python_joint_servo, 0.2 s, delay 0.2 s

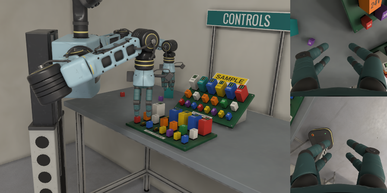R joints 100 102 -76 132 105 -109 128, 297 -384 223, 0 0 -100, -10 -99 0, 36, tips 18 -26 131, 19 26 131, -19 26 131, -19 -26 131. L joints 103 65 -105 103 -85 86 -48, 468 311 119, -1 0 -100, 8 -100 0, 45, tips 19 30 131, 19 -30 131, -19 -30 131, -19 30 131. Torso joints 707. Base. Camera 243 -1307 541, 6 96 -28, 100 -6 2
right.servo_j([1.753, 1.783, -1.327, 2.296, 1.830, -1.909, 2.228])
right.gripper.move(0.036)
right.move_thumb(0.018, -0.026, 0.131)
right.move_index(0.019, 0.026, 0.131)
right.move_middle(-0.019, 0.026, 0.131)
right.move_ring(-0.019, -0.026, 0.131)
left.servo_j([1.798, 1.131, -1.828, 1.799, -1.487, 1.506, -0.842])
left.gripper.move(0.045)
left.move_thumb(0.019, 0.030, 0.131)
left.move_index(0.019, -0.030, 0.131)
left.move_middle(-0.019, -0.030, 0.131)
left.move_ring(-0.019, 0.030, 0.131)
torso.move(0.707)
base.move(0.000, 0.000, 0.000)

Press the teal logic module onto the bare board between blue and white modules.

right.servo_j([1.752, 1.782, -1.328, 2.297, 1.828, -1.908, 2.228])
left.servo_j([1.759, 1.224, -1.809, 1.451, -1.502, 1.518, -1.469])
left.gripper.move(0.044)
